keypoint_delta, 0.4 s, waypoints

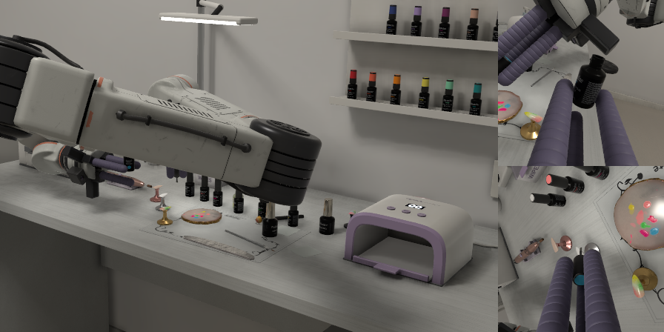R -145 395 1439, -5 75 66, 91 31 -28, 15. L -239 386 1384, 82 0 -58, -50 -50 -71, 27. Camera 501, 1 26 97, 100 -3 0

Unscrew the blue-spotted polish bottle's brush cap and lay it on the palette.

R544569468510446541484442553 L500500500514513519487486480
